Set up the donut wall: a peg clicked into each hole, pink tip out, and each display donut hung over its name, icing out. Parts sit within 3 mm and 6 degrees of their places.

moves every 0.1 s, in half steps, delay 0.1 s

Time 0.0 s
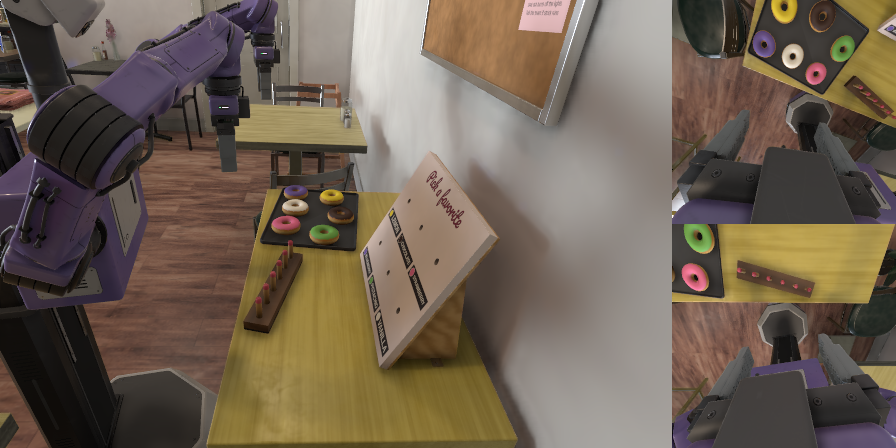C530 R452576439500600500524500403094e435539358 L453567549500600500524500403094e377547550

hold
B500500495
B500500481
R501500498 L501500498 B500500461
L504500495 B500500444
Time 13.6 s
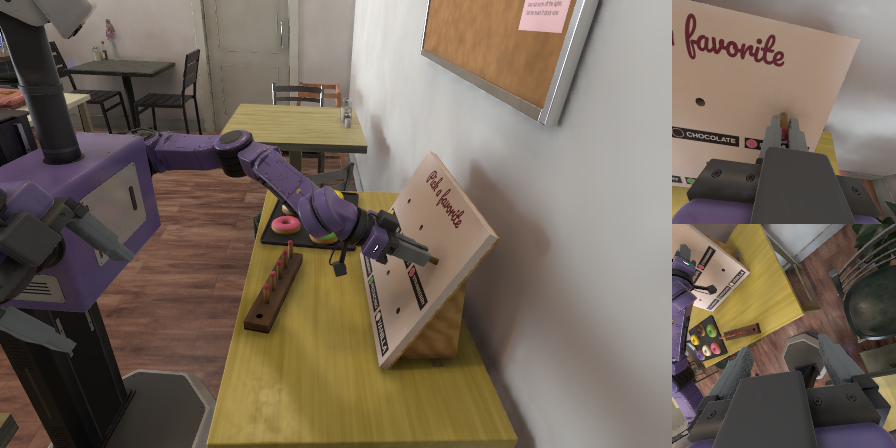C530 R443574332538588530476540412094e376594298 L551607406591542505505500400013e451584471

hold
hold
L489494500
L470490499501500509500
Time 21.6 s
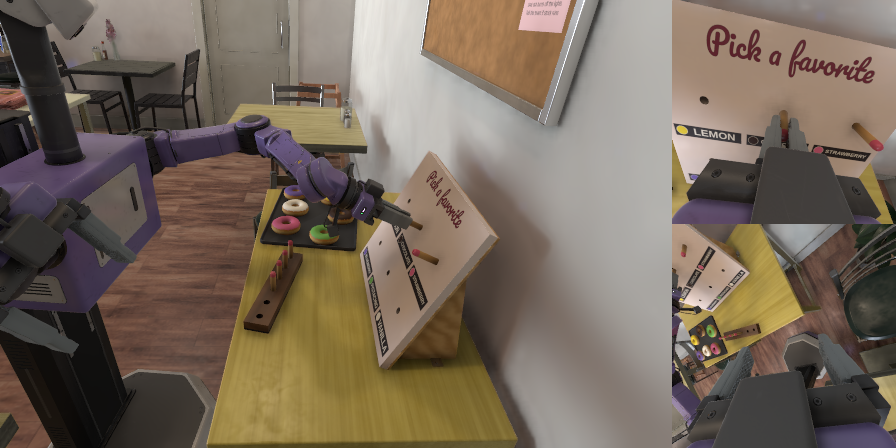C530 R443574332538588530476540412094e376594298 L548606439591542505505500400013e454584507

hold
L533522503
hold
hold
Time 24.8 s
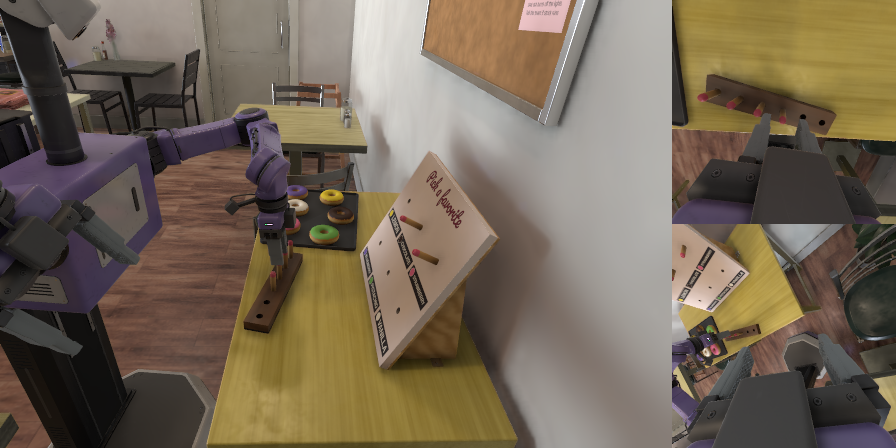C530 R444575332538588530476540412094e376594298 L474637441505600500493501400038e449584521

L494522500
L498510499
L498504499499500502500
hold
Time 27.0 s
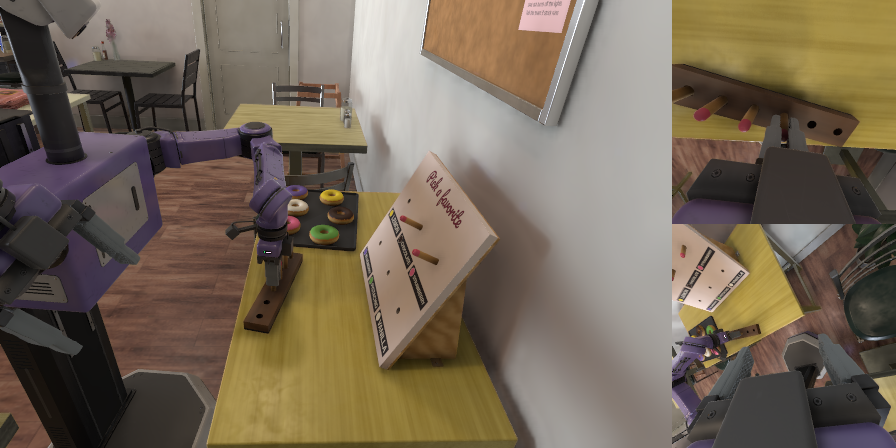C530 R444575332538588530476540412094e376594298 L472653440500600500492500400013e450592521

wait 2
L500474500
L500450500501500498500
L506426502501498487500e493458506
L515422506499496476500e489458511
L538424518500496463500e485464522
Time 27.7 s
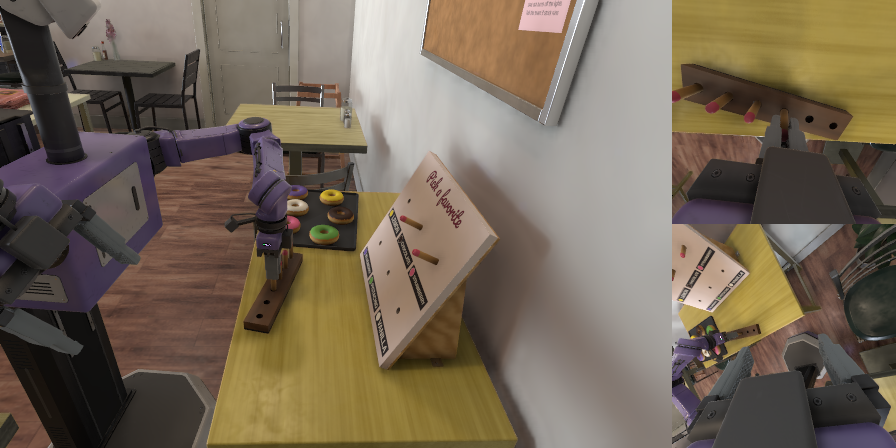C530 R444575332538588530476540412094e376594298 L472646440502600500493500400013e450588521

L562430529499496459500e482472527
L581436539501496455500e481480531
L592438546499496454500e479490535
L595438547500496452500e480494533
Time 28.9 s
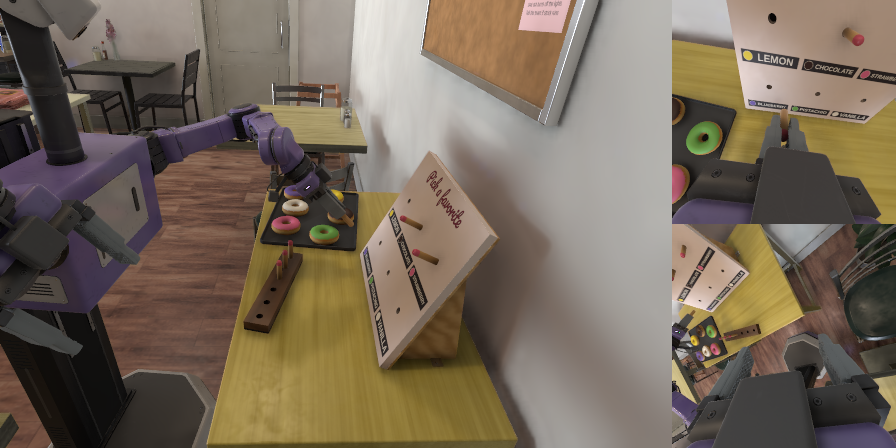C530 R444575332538588530476540412094e376594298 L513612461570571502502502400013e441583536

L587438546498496456500
L577452538500498463500
L569468528499498470500
L553488517500498478500
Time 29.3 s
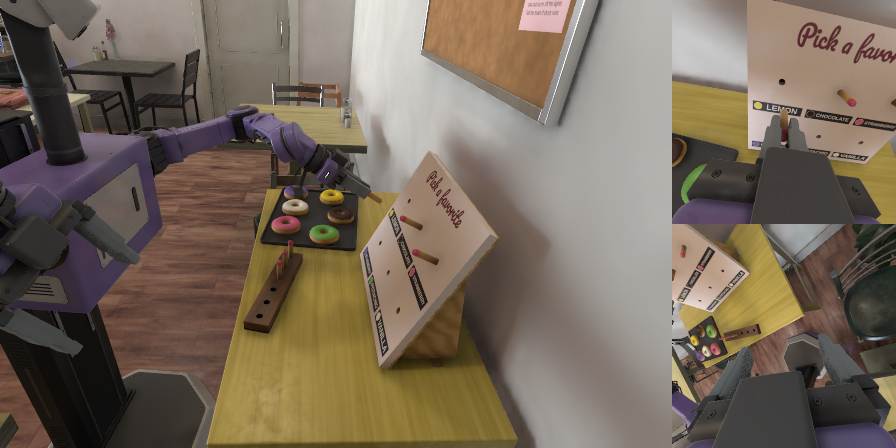C530 R444575332538588530476540412094e376594298 L528602468586551504504501400013e439585538

L538502507499498487500e506516496
L521506502
hold
L502500501501500498500
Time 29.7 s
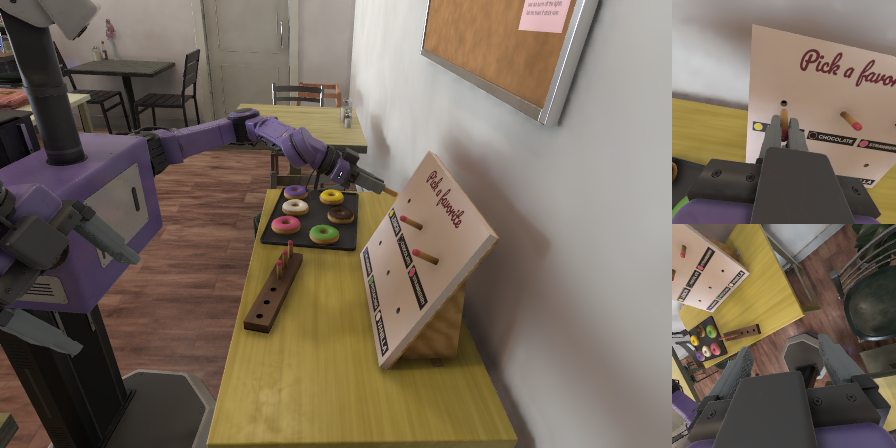C530 R444575332538588530476540412094e376594298 L536601470590543505505500400013e440587538

hold
hold
hold
L513508501
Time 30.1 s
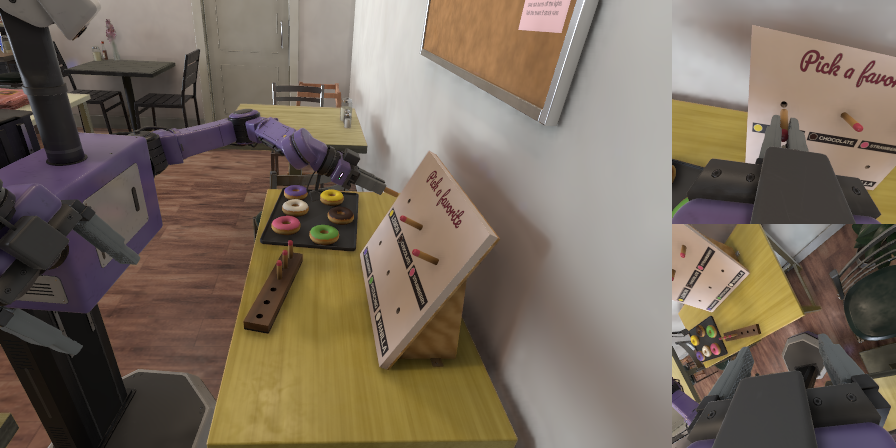C530 R444575332538588530476540412094e376594298 L536601470591542505505500400013e440588538

L527514502
L538518502
L538518502
L532516502
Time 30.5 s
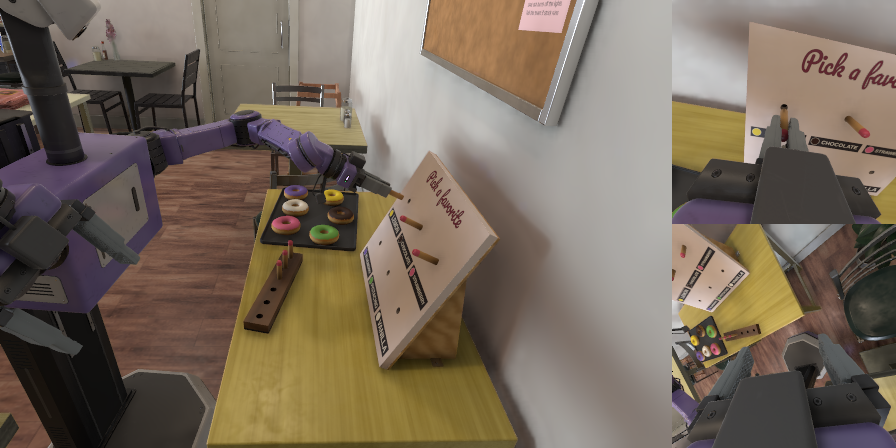C530 R444575332538588530476540412094e376594298 L540603471591542505505500400013e441588536

L525512502
L523510501
L525510502
L527512502
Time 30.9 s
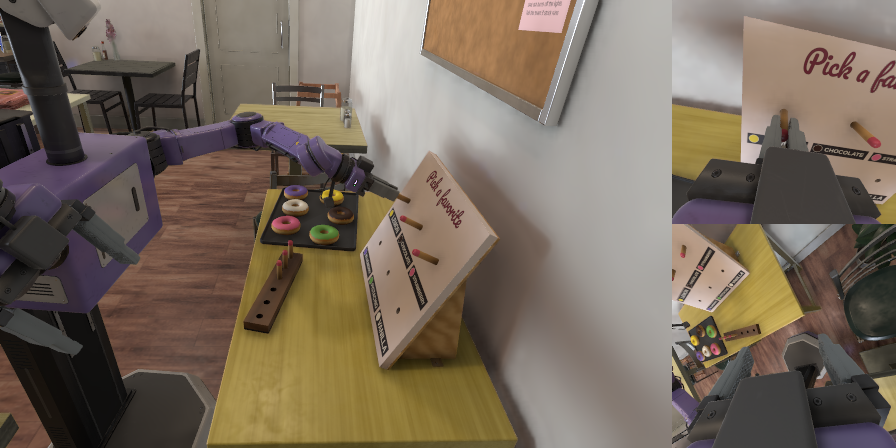C530 R444575332538588530476540412094e376594298 L545605471591542505505500400013e443589534

L532516502
L538522502
L536522502e510516487
L535522504
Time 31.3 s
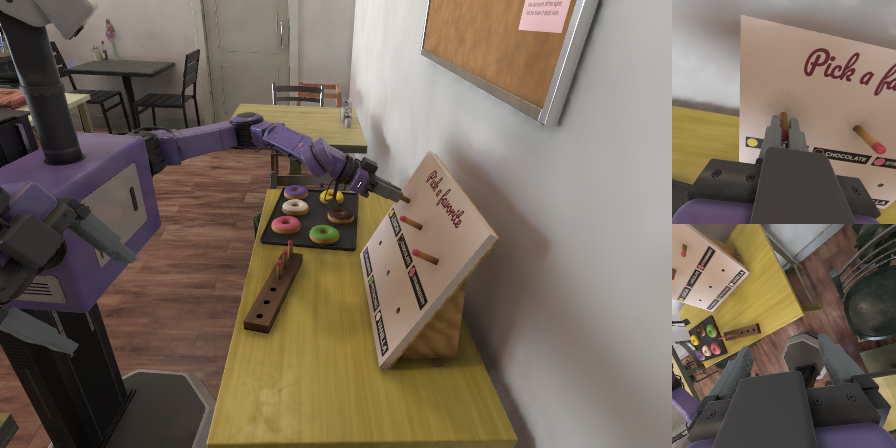C530 R442574332538588530476540412094e376594298 L547606471591542505505500400013e444589532

hold
L531524504499502502500
hold
hold
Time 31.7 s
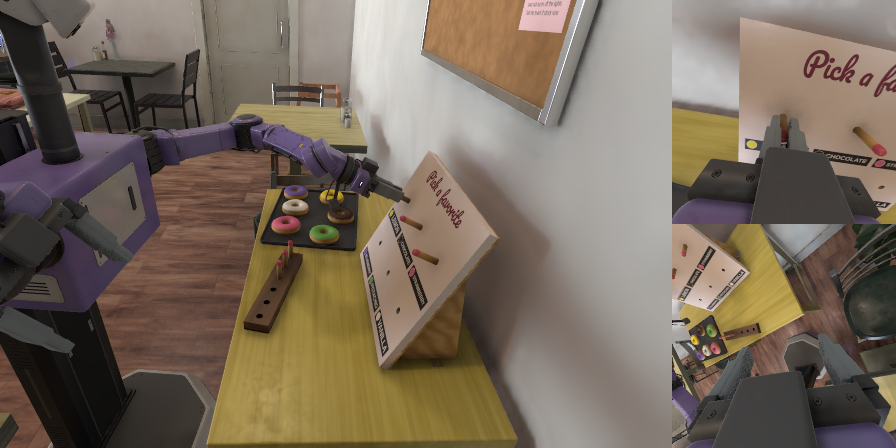C530 R442574332538587530476541412094e376594298 L547606471591541505505500400013e445590532

hold
L535526504
L540528503
hold
L533526503
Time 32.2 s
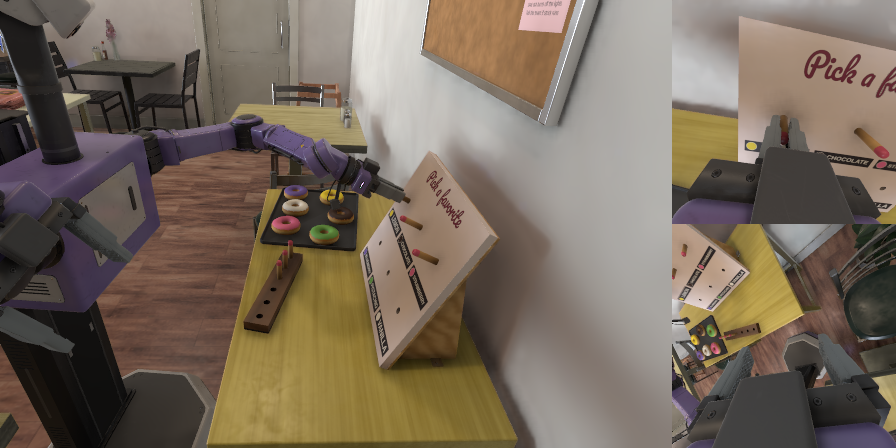C530 R442574332538587530476541412094e376594298 L549606471591541505505500400013e445591532

hold
hold
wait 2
L510516502
L496510500499500502522
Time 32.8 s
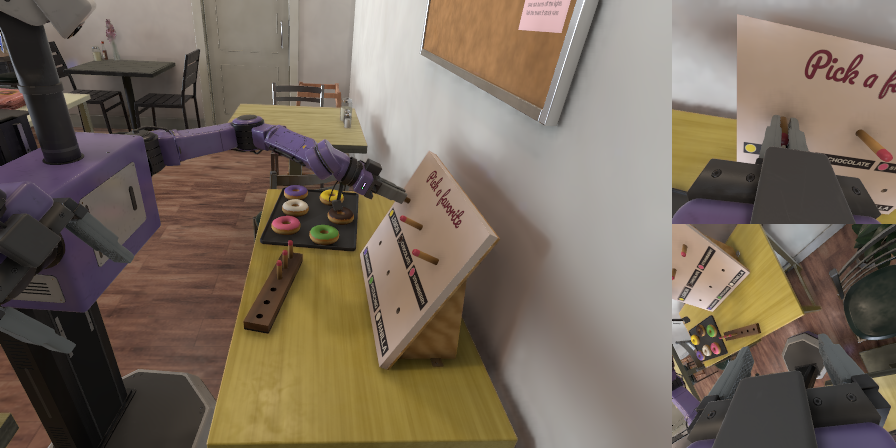C530 R442574332538588530476541412094e376594298 L549607471591541504505500400013e445591531

L494508500
L494502500499500502500
hold
R496498500 L488492502499500502500
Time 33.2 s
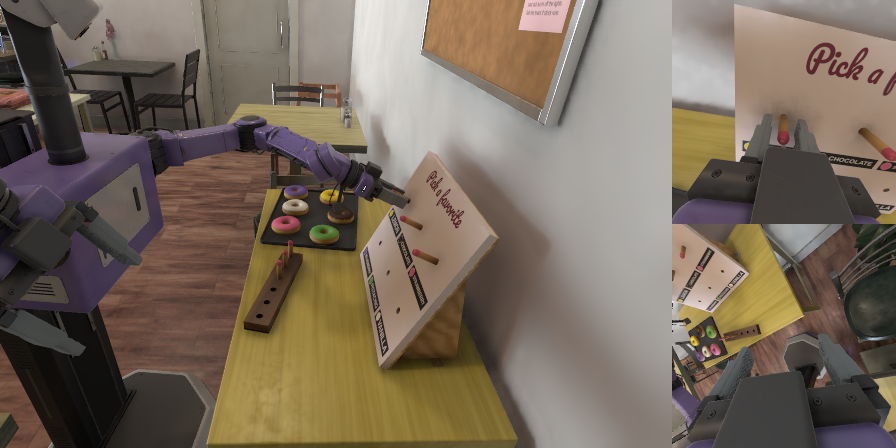C530 R444575332537588530475540412094e376594298 L550608471591542504505500400035e445591532

L470488501501500509500
L445484497501502520500
R500500500 L416488490500504532500
L395500481501504541500e485474516
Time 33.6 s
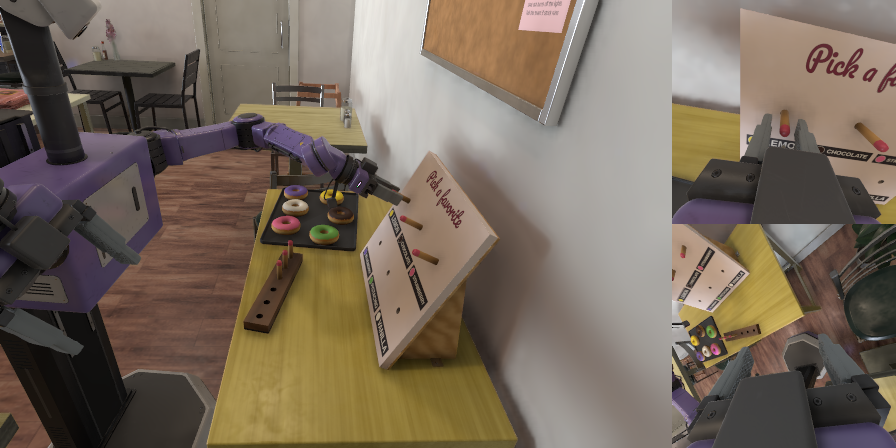C530 R444575332537588530476540412094e376594298 L545606471589546504505500400035e443589534

L389524475501504546500e489482511
L392544469502504548500e494486504
L396556469502504548500e497490501
L396558469502504548500e502492496
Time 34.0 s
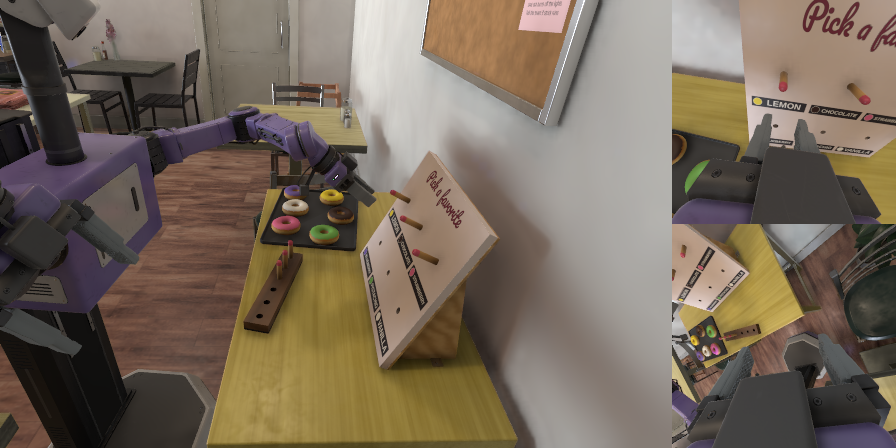C530 R444575332538588530476540412094e376594298 L527609468575566502502501400035e441585536

L394560470499504549500
L392558469499504549503
L392558469501504550500
L392558467502504548500e507492488
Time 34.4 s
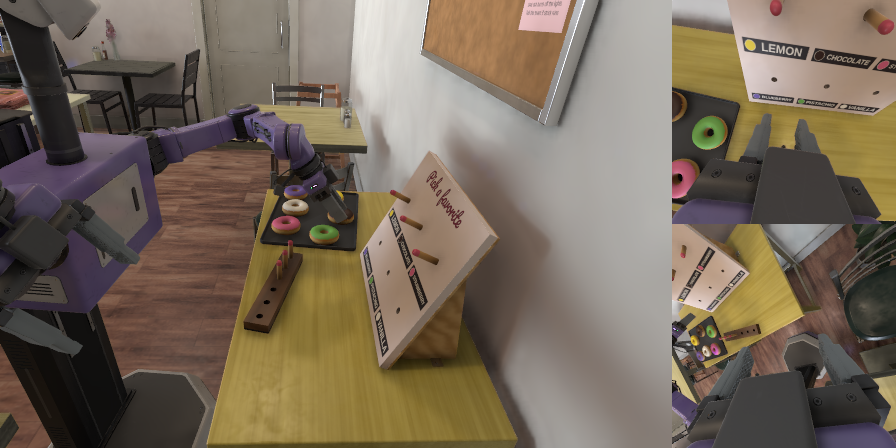C530 R444575332538588530476540412094e376594298 L510618462555584500499501400038e441584536

L392556467502504548500e511498483
L392556469501504550500
L394554470499504549500
L399552472500506548500
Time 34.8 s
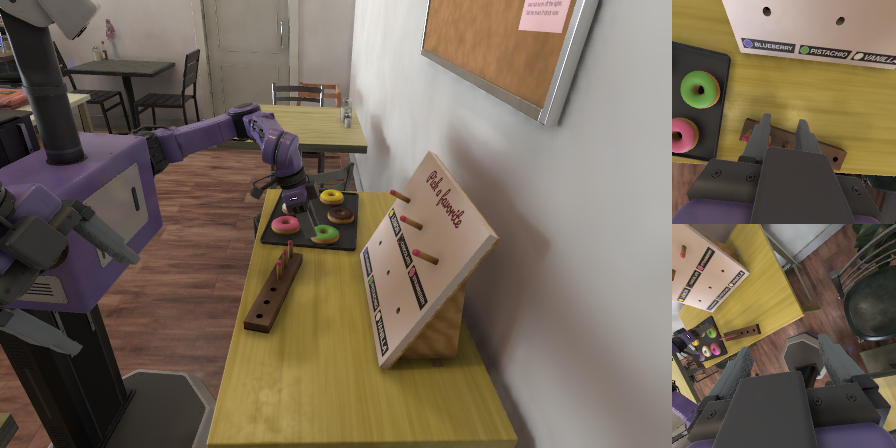C530 R444575332538588530476540412094e376594298 L492628457530595500496501400038e442582534

L415552476501504541500e510508485
L434550482502504533500e512518487
L459546490501502524500
L481536494
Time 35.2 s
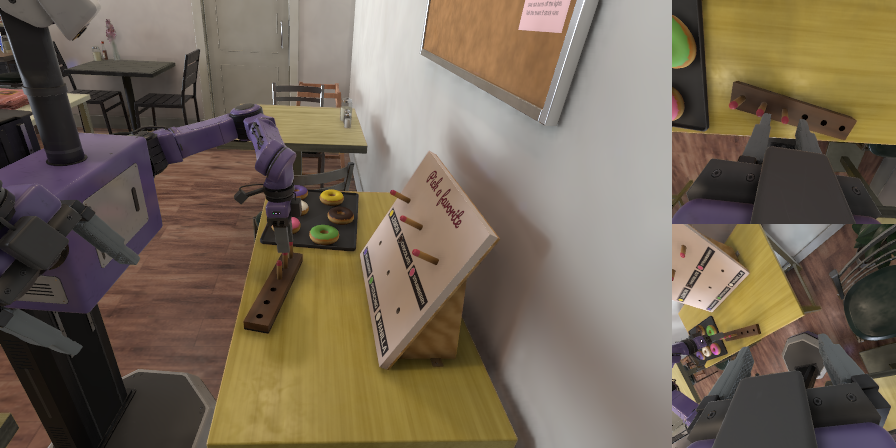C530 R444575332538588530476540412094e376594298 L476637453505600500493501400038e444584531

L494522500500500506500
hold
hold
L500500500
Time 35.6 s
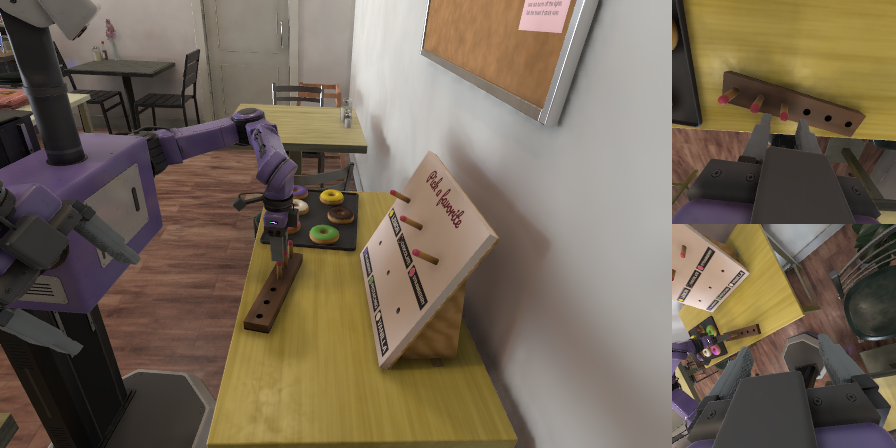C530 R444575332538588530476540412094e376594298 L474641452500600500493500400038e445585531

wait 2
L500528500500500500493
L500554500500500500489
L498568499e504538502
L498562499e504540502
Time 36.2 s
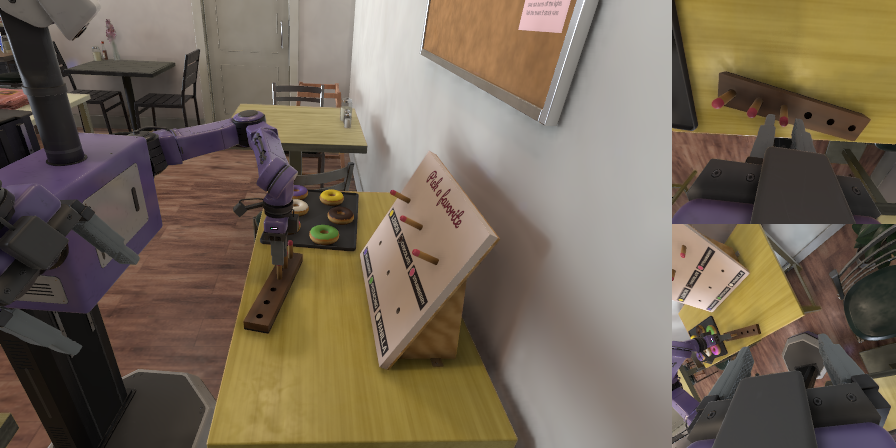C530 R444575332538588530476540412094e376594298 L474646452500600500493500400027e445587531

L498538499e502528501
L500518500e500510500
Le499500502
L500500500500500500474
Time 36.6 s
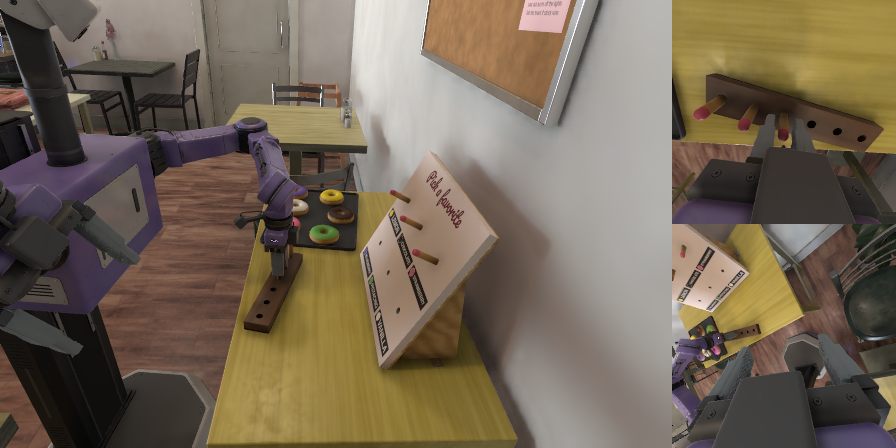C530 R444575332538588530476540412094e376594298 L474653452500600500493500400027e446592531

hold
hold
hold
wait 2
L499476502
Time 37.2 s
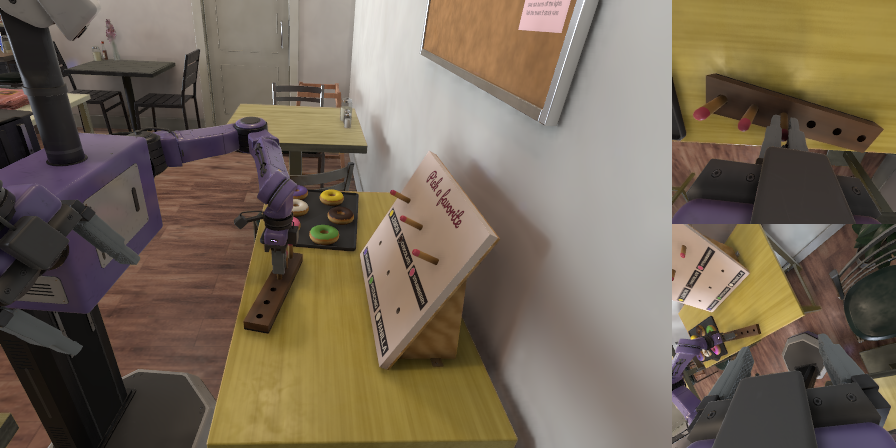C530 R444575332538588530476540412094e376594298 L474653452500600500493500400012e446592531

L500450500499500497500
L508430497499500487500e494466504
L513428490499498476500e495468502
L530444473501496466500e506476485
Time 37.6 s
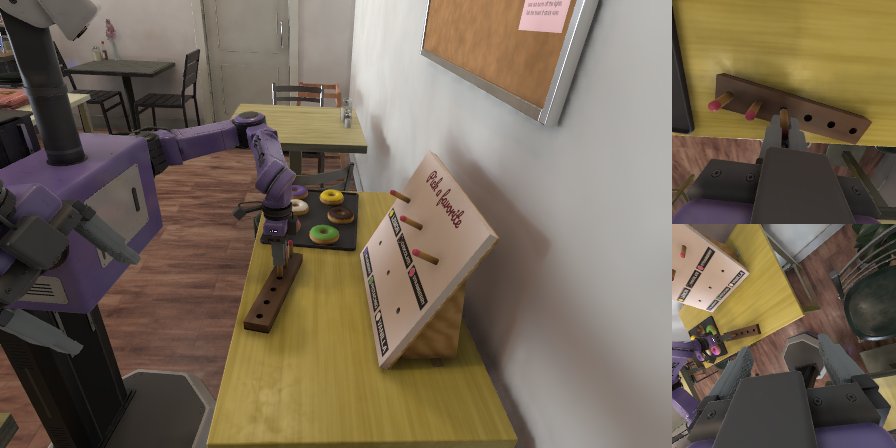C530 R444575332538588530476540412094e376594298 L475643452506600500493500400012e445587531

L548460455499496459500
L562478437500496457500
L571484427499496454500
L572488423500496452500e528498436
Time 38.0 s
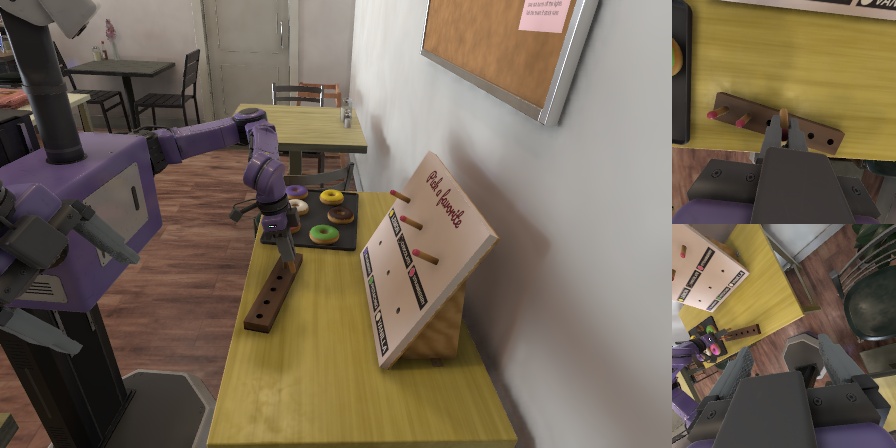C530 R444575332538588530476540412094e376594298 L483638444526596500495502400012e447584527

L572488423498496452500e527502429
L572488423498496452500e524506430
L572486423497496454500e522506425
L572486423498496452500e519506421
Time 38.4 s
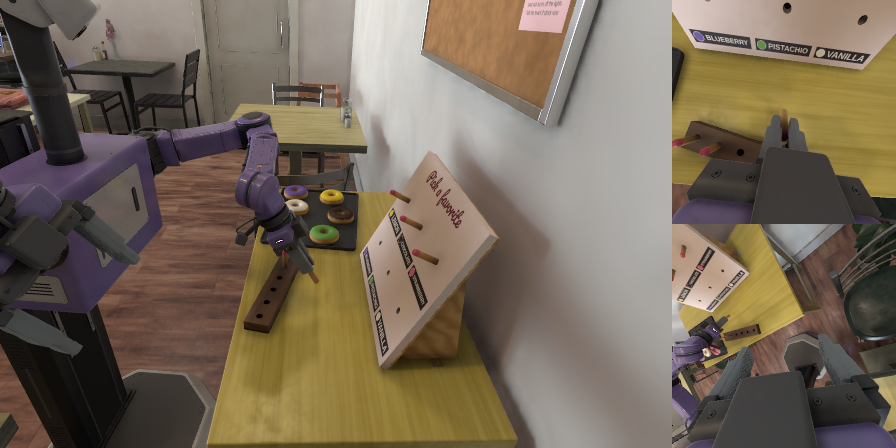C530 R444575332538588530476540412094e376594298 L495636431551586501499502400012e452584515

L572486423498498452500e516508418
L572486423500498452500e512508416
L570484423499498454500e509514413
L569484426499496454500e505514413
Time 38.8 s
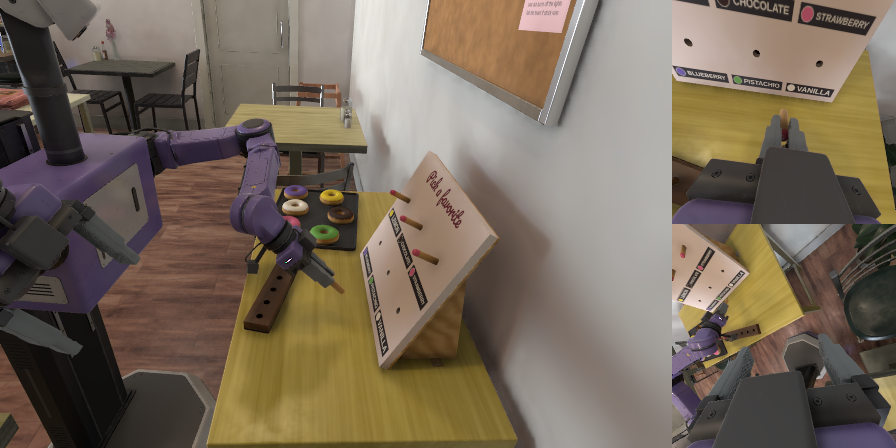C530 R444575332538588530476540412094e376594298 L507634419572569502501502400012e454585501

L565486429498496456500e500516420
L560492442499498461500e498520430
L557498456498498467500
L547504476498500478500
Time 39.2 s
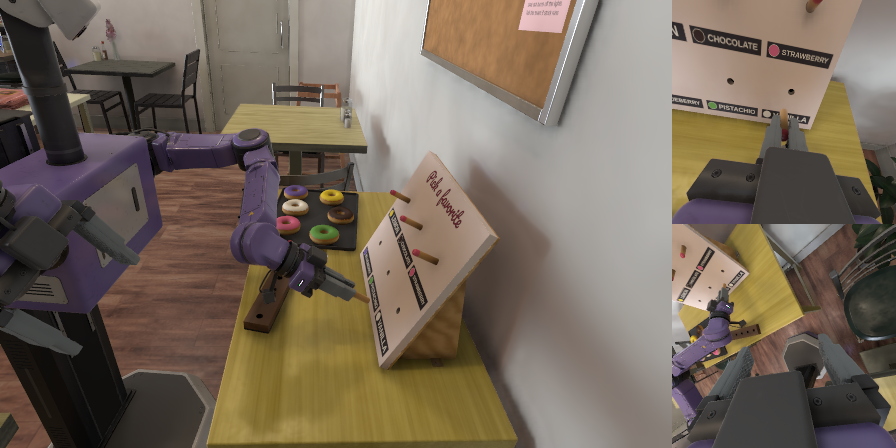C530 R444575331538588530476540412094e376594298 L519631406588548504504501400012e455588485

L534508490499500487500
L520506499
L510504502
hold
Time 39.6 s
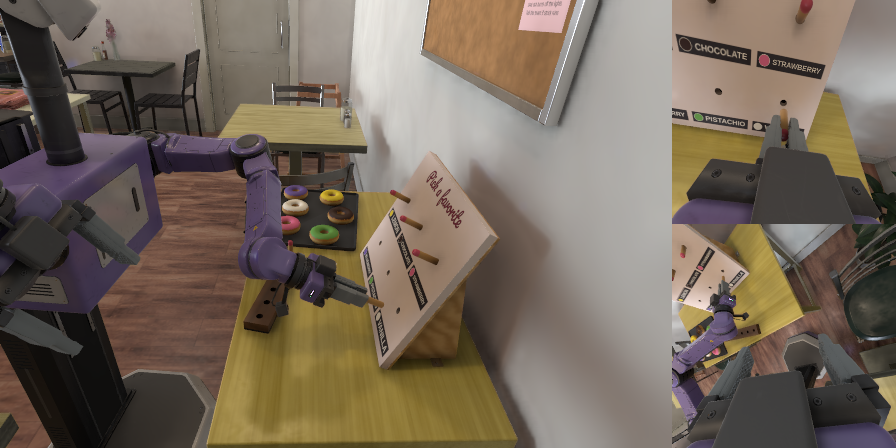C530 R444575332538588530476540412094e376594298 L524632405590542504504500400012e454589482

hold
hold
L514506502
L527512502
L538516502
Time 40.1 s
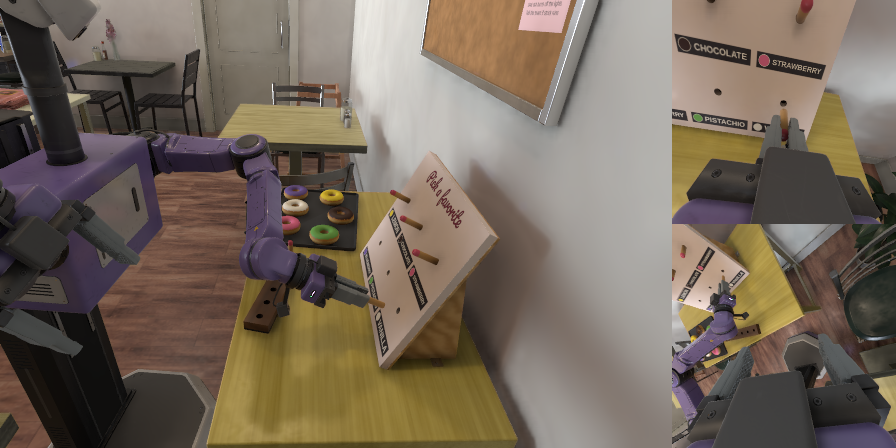C530 R444575332538588530476540412094e376594298 L524633405590543504504500400012e454590482

L536518502
L532516502
L525512502
L524510503
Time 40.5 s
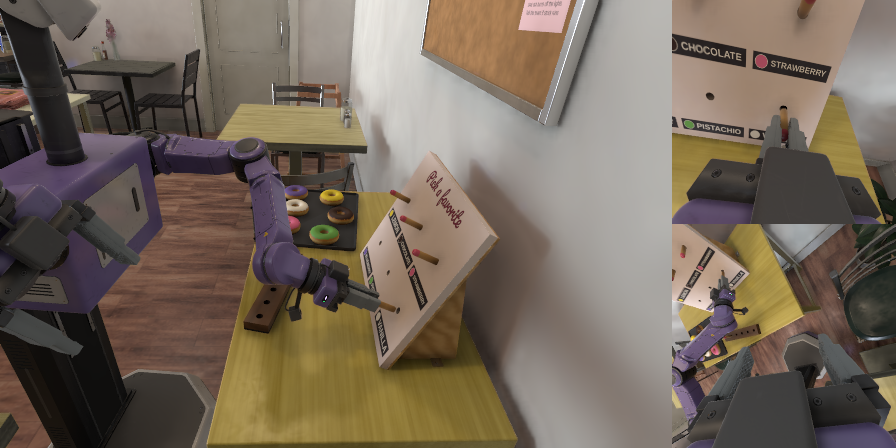C530 R444575332538588530476540412094e376594298 L531636405590543504505500400012e454591480

L523510503
L523512501
L525514502
L533518503e499520491
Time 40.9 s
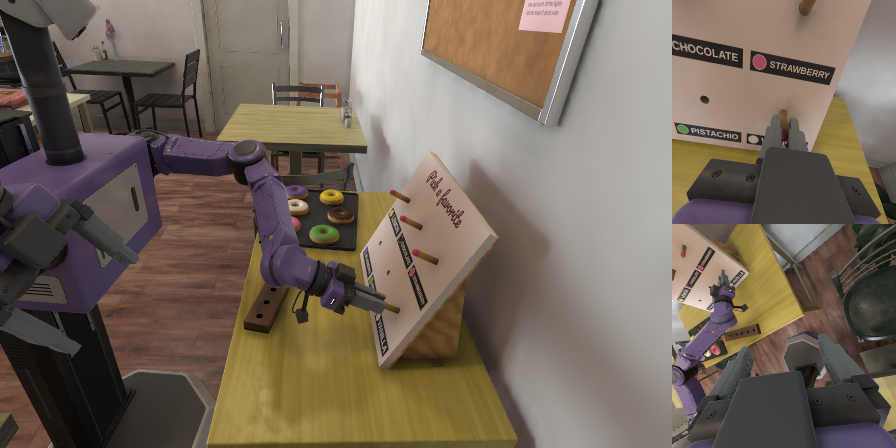C530 R443575332538588530476540412094e376594298 L533637406590542504505500400012e454592479

L534520501
L538522502
L544524503
L544526503
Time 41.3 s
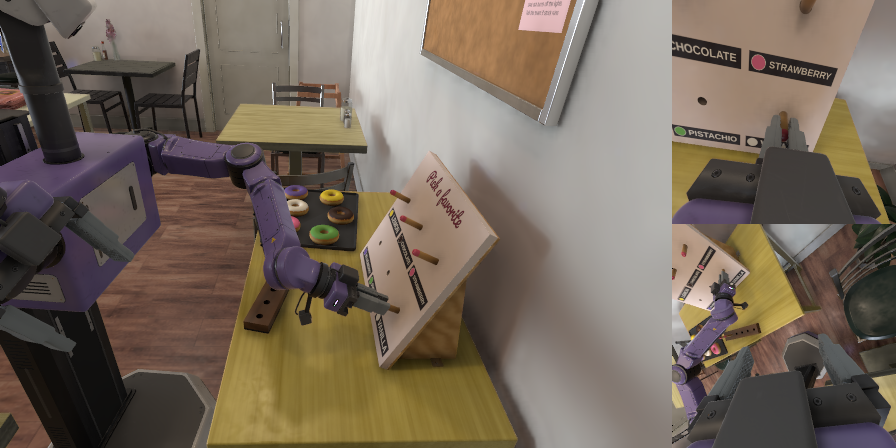C530 R442574332538588530476540412094e376594298 L535638406591542505505500400012e454594477

hold
hold
hold
L525516502
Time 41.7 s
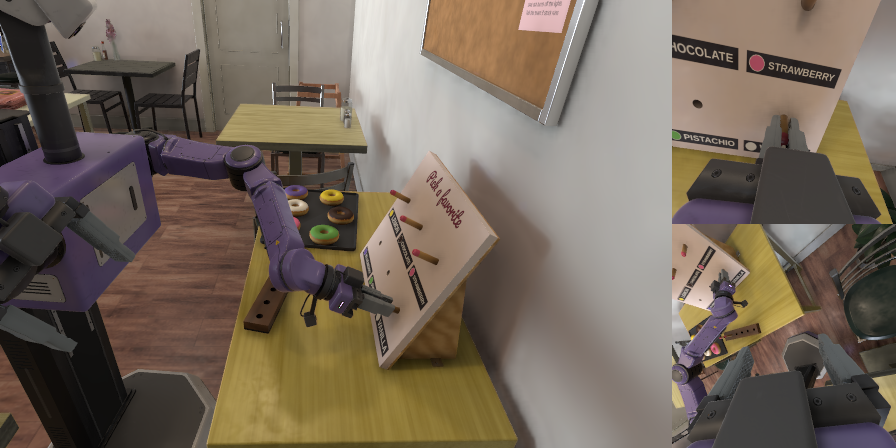C530 R442574332538588530476540412094e376594298 L538639406591542505505500400012e453595476

hold
L517512500
L504506500
L497504501500502500522
L496504498
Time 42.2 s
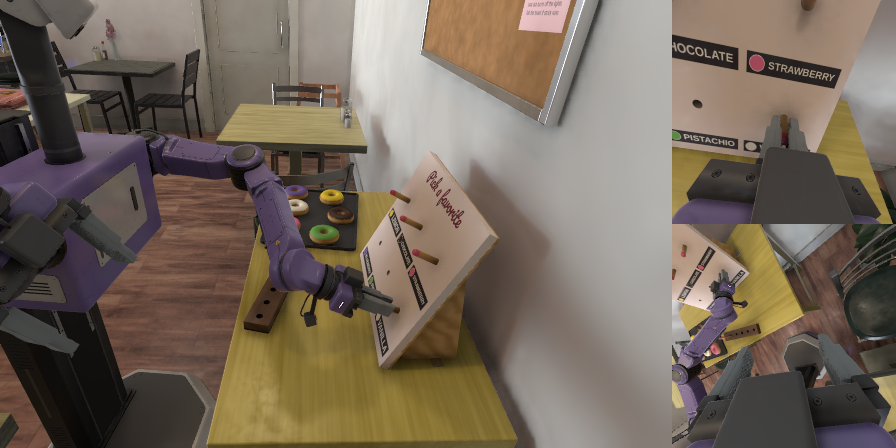C530 R443575332538588530476540412094e376594298 L538639406591542505505500400012e454595477

hold
L496496499
L481490499500500506500
L458484498498500514500
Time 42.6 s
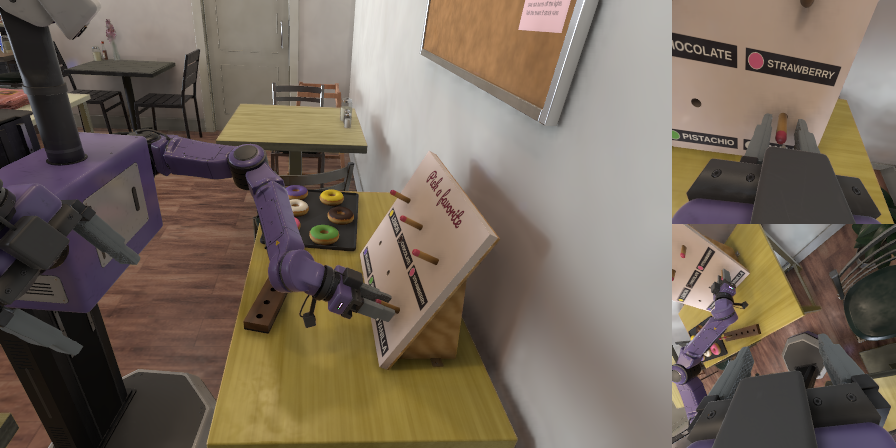C530 R444575332538588530476540412094e376594298 L537639406591542504504500400034e454594477

L432478509500502526500e507474542
L411478529500504537500e509466564
L405482554500504543500e508470587
L408492577501504546500
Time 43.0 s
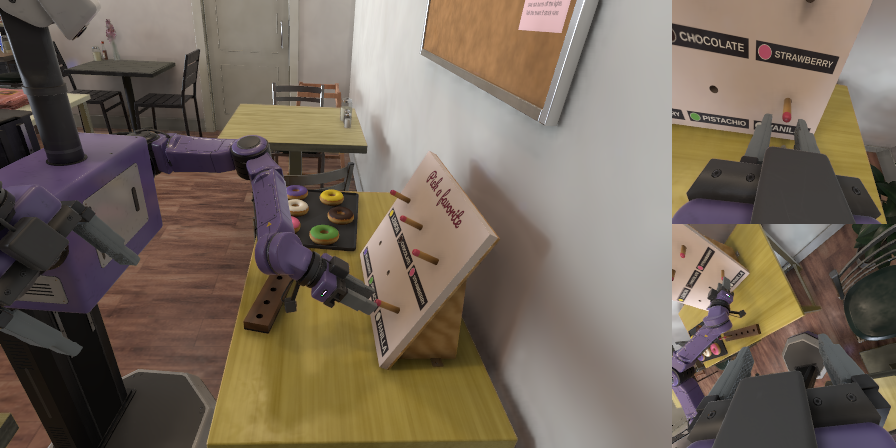C530 R444575331538588530476540412094e376594298 L523636409581558502502501400034e455589487

L416500591502504548500
L419506599502504548500e491482607
L418506601502504548503e485486606
L418504601502504548500e479492606
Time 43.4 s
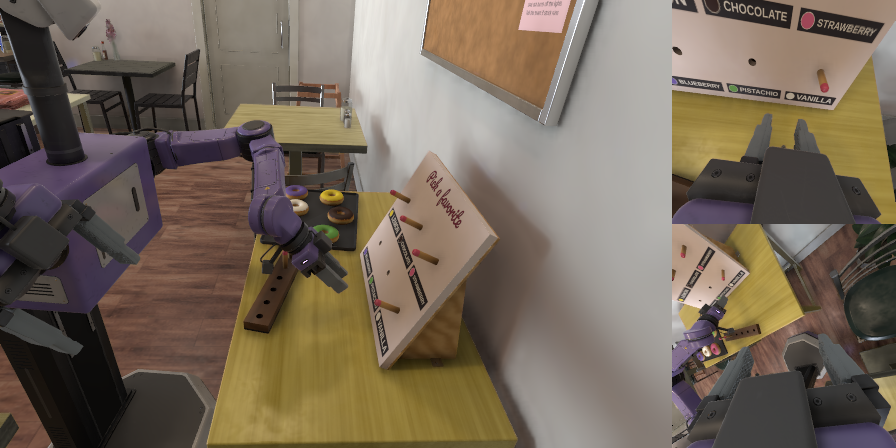C530 R444575332538588530476540412094e376594298 L511636423566575501500501400036e455586501

L418504601501504550500
L417504603501502550500
L416502602501502550500
L416500602502504548500e460498587
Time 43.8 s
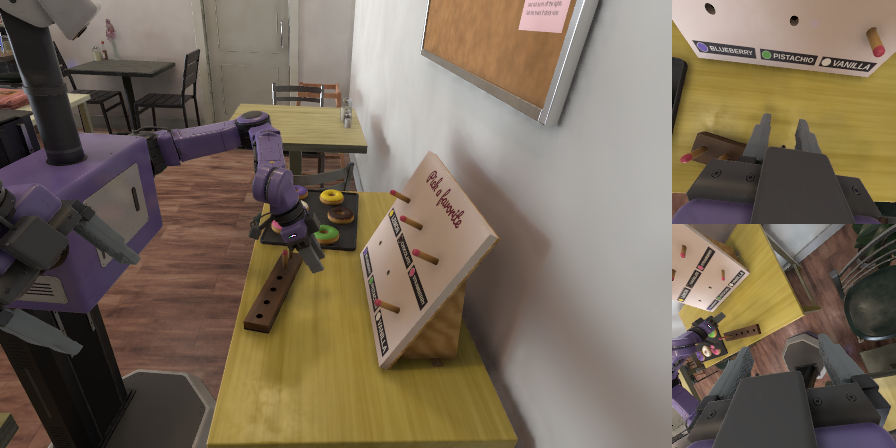C530 R444575332538588530476540412094e376594298 L498636439543590500497501400037e451584518

L415500599502504548500
L417500598502504548500
L426506587502504544500
L441514571501502539500
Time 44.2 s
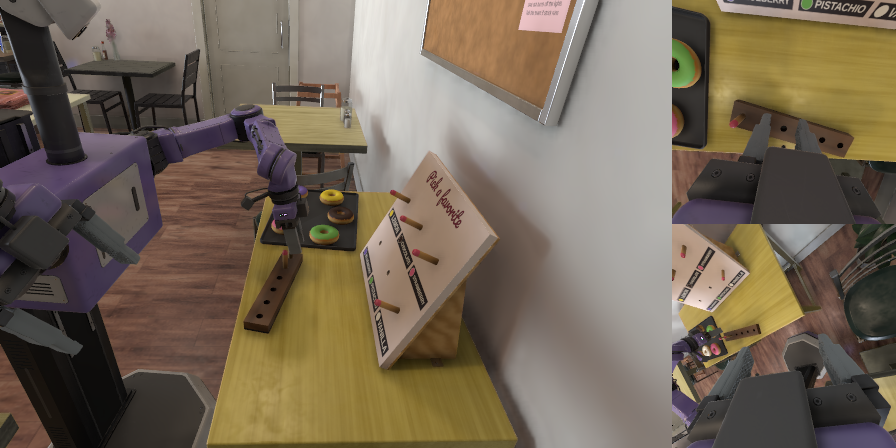C530 R444575332538588530476540412094e376594298 L482636458514599499494500400037e441583535

L458524550501502529500
L476528527501500520500e492518514
L489524511
L497516503502500505500
